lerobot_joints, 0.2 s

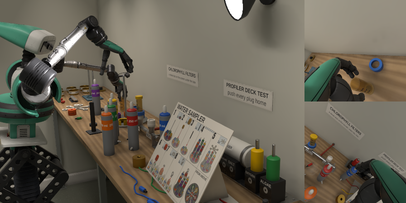R joints 33 110 19 124 110 -85 38, 354 -297 386, 0 0 -100, 100 0 0, 96, tips 15 -12 123, 21 106 124, 4 106 125, -13 107 122, -28 104 102. L joints 111 54 -120 69 69 -59 70, 637 473 84, -1 1 -100, -71 -71 1, 45, tips 15 -17 124, 24 -77 125, 6 -77 125, -10 -40 66, -21 -39 60. Torso joints 251. Base. Camera -132 -1788 623, 39 89 -23, 91 -41 -4
{"right_j1.pos": 33.2, "right_j2.pos": 109.8, "right_j3.pos": 18.9, "right_j4.pos": 123.9, "right_j5.pos": 110.5, "right_j6.pos": -85.4, "right_j7.pos": 38.2, "right_grip.pos": 100, "right_thumb_x.pos": 14.9, "right_thumb_y.pos": -12.0, "right_thumb_z.pos": 123.1, "right_index_x.pos": 21.1, "right_index_y.pos": 105.6, "right_index_z.pos": 124.2, "right_middle_x.pos": 3.9, "right_middle_y.pos": 106.3, "right_middle_z.pos": 125.3, "right_ring_x.pos": -12.6, "right_ring_y.pos": 106.7, "right_ring_z.pos": 121.6, "right_little_x.pos": -28.2, "right_little_y.pos": 104.4, "right_little_z.pos": 102.2, "left_j1.pos": 110.8, "left_j2.pos": 53.6, "left_j3.pos": -120.3, "left_j4.pos": 68.5, "left_j5.pos": 69.4, "left_j6.pos": -59.0, "left_j7.pos": 69.7, "left_grip.pos": 47, "left_thumb_x.pos": 15.0, "left_thumb_y.pos": -16.6, "left_thumb_z.pos": 124.4, "left_index_x.pos": 23.8, "left_index_y.pos": -76.8, "left_index_z.pos": 125.4, "left_middle_x.pos": 6.2, "left_middle_y.pos": -77.1, "left_middle_z.pos": 125.4, "left_ring_x.pos": -9.8, "left_ring_y.pos": -40.0, "left_ring_z.pos": 66.1, "left_little_x.pos": -20.8, "left_little_y.pos": -39.0, "left_little_z.pos": 59.6, "t1.pos": 251.3, "forward.pos": 0.0, "left.pos": 0.0, "turn_left.pos": 0.0}

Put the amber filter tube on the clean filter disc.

{"right_j1.pos": 33.2, "right_j2.pos": 109.9, "right_j3.pos": 19.0, "right_j4.pos": 123.9, "right_j5.pos": 110.5, "right_j6.pos": -85.4, "right_j7.pos": 38.1, "right_grip.pos": 100, "right_thumb_x.pos": 14.9, "right_thumb_y.pos": -12.0, "right_thumb_z.pos": 123.1, "right_index_x.pos": 21.1, "right_index_y.pos": 105.6, "right_index_z.pos": 124.2, "right_middle_x.pos": 3.9, "right_middle_y.pos": 106.3, "right_middle_z.pos": 125.3, "right_ring_x.pos": -12.6, "right_ring_y.pos": 106.7, "right_ring_z.pos": 121.6, "right_little_x.pos": -28.2, "right_little_y.pos": 104.3, "right_little_z.pos": 102.2, "left_j1.pos": 110.6, "left_j2.pos": 53.6, "left_j3.pos": -120.3, "left_j4.pos": 68.4, "left_j5.pos": 69.3, "left_j6.pos": -58.8, "left_j7.pos": 69.8, "left_grip.pos": 47, "left_thumb_x.pos": 14.9, "left_thumb_y.pos": -16.7, "left_thumb_z.pos": 124.4, "left_index_x.pos": 23.8, "left_index_y.pos": -76.5, "left_index_z.pos": 125.4, "left_middle_x.pos": 6.2, "left_middle_y.pos": -77.2, "left_middle_z.pos": 125.4, "left_ring_x.pos": -9.3, "left_ring_y.pos": -40.0, "left_ring_z.pos": 65.8, "left_little_x.pos": -21.3, "left_little_y.pos": -39.1, "left_little_z.pos": 59.6, "t1.pos": 251.2, "forward.pos": 0.0, "left.pos": 0.0, "turn_left.pos": 0.0}
